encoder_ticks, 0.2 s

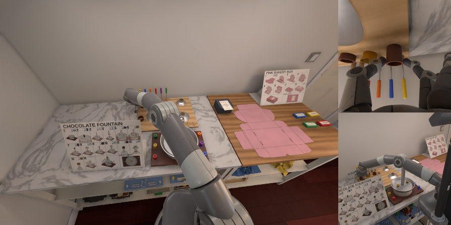R joints -30 68 14 48 -68 49 -27, 841 428 62, 64 -3 -77, 13 99 7, 45, tips 0 -35 176, 30 124 157, 0 33 179, -30 125 157. Torso joints 771. Base. Camera 21 160 782, 70 3 -71, 4 -100 0
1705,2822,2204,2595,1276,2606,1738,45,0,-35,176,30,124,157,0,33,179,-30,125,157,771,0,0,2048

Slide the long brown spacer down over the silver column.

1705,2822,2204,2595,1276,2606,1737,27,0,-29,176,30,125,157,0,27,179,-30,124,158,771,0,0,2048
